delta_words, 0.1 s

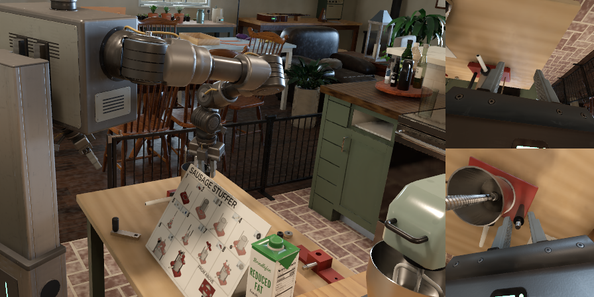R -6 671 1512, 8 98 20, 92 1 -40, 31. L -401 678 1556, 45 87 21, -43 0 90, 56. Base. Camera 852, 2 36 93, 100 -7 0

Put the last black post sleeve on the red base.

R right 3 up 35 near 29 tipnear 1 cw 6 L right 0 B500500500
